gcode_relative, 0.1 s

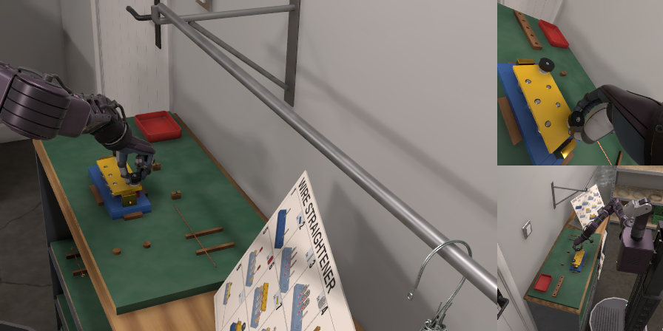R 409 -230 87, -1 0 -100, 94 35 -1, 22, tips 11 22 104, 20 57 105, 5 56 105, -9 36 47, -18 35 43. Base. Camera -46 -1505 841, 44 76 -47, 87 -48 3

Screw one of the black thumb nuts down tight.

G91 G1 X0.0 Y0.0 Z0.0 A0.0 B-0.5 C-12.0 S6.8
